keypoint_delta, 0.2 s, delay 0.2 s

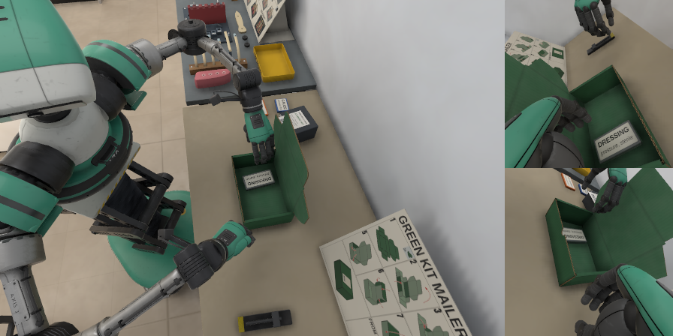R -42 699 171, 7 100 -5, 54 0 84, 21, tips 15 29 124, 21 65 125, 4 65 125, -12 66 122, -27 68 109. L 19 691 473, 1 100 0, -34 1 94, 75, tips 15 -2 125, 21 -91 126, 4 -92 126, -12 -92 122, -28 -94 108. Base. Camera 1645, 2 86 51, 100 -2 0

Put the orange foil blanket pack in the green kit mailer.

R500501498498500496503500504t500500500i500500500m500499499r500501500l500500500 L500500498500500500500501500t500500500i500500500m500500500r500500500l500500500 B517456609
